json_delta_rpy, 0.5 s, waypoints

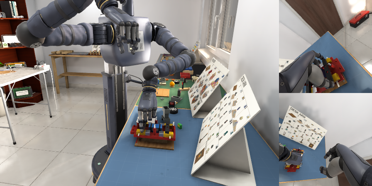R 469 -330 1143, 0 0 -100, 97 26 0, 16, tips 15 25 124, 15 69 126, 6 44 74, -10 40 66, -22 39 59. L 452 -240 827, 1 -1 -100, -63 78 -1, 54, tips 15 0 125, 14 -94 125, 6 -45 63, -10 -43 56, -22 -42 51. Base. Camera 980 -721 1216, -71 62 -33, 66 75 0

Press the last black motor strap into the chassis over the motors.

{"right": {"position": {"x": 1.0, "y": -0.7, "z": -0.7}, "rotation": {"roll": 0.0, "pitch": 0.1, "yaw": 0.0}, "thumb": {"thumb_x": 0.0, "thumb_y": 0.1, "thumb_z": 0.0}, "index": {"index_x": -0.2, "index_y": -0.4, "index_z": 0.0}, "middle": {"middle_x": -0.1, "middle_y": 0.1, "middle_z": 0.2}, "little": {"little_x": 0.2, "little_y": 0.0, "little_z": 0.1}}, "left": {"position": {"x": 0.3, "y": 0.8, "z": 4.6}, "rotation": {"roll": 0.2, "pitch": 0.1, "yaw": 0.1}, "grip": 0.41, "thumb": {"thumb_x": 2.0, "thumb_y": -36.0, "thumb_z": -2.0}, "index": {"index_x": 2.6, "index_y": 36.2, "index_z": -1.9}, "middle": {"middle_x": 0.0, "middle_y": 0.0, "middle_z": -0.1}, "ring": {"ring_x": -0.3, "ring_y": 0.5, "ring_z": 0.4}, "little": {"little_x": 0.4, "little_y": 0.0, "little_z": 0.2}}, "base": {"forward": 0.1, "left": 0.0, "turn_left": 0.0}}
